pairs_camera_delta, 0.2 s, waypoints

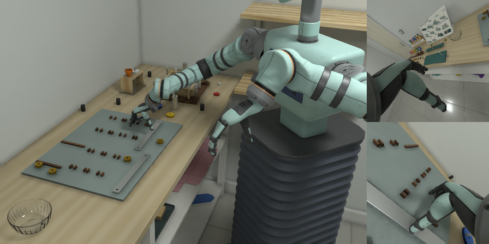R -175 18 1606, 1 88 47, -94 -16 31, 59, tips 13 -10 103, 13 87 105, 5 36 63. L 109 52 886, -2 88 48, 91 -19 38, 81, tips 13 10 103, 18 -89 104, 3 -90 105. Base. Camera 828, 2 -88 -48

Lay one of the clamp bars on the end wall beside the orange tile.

R: position x=+3 y=+0 z=-1 grip=-10 thumb thumb_x=+0 thumb_y=+8 thumb_z=+1 index index_x=+0 index_y=-9 index_z=-4 middle middle_x=+0 middle_y=+0 middle_z=+0 | L: position x=+0 y=+0 z=+0 | base forward=+0 left=+0 turn_left=+0.0
